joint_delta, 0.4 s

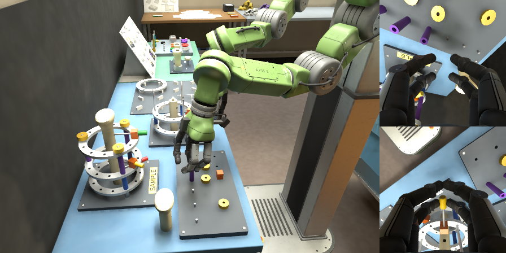R joints -44 -19 72 43 38 -118 25, 381 82 101, 3 -2 -100, 53 85 0, 0, tips 18 -5 146, 18 8 146, -18 13 147, -18 -12 147. L joints 17 -19 49 76 34 -110 -49, 490 327 105, 24 9 -97, -38 92 0, 22, tips 18 19 146, 18 -19 146, -18 -19 146, -18 19 146. Torso joints 819. Base. Camera 524 857 564, -6 -84 -54, -100 8 0

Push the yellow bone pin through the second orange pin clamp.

R542526483490497504455500t500503499i500497499m500494498r500506498 L500500500500500500500501t500500500i500500500m500500500r500500500 B500500500
